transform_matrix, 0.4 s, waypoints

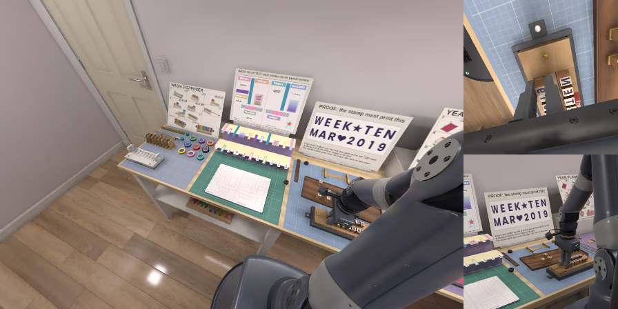R 382 -108 50, 1 0 -100, 100 -2 1, 14. Base. Camera 16 181 686, 65 24 -72, 35 -94 0
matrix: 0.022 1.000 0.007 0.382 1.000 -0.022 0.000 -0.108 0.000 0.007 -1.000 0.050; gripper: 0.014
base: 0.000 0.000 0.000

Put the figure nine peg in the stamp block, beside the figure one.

matrix: 0.025 1.000 0.007 0.382 1.000 -0.025 0.003 -0.108 0.003 0.007 -1.000 0.042; gripper: 0.000
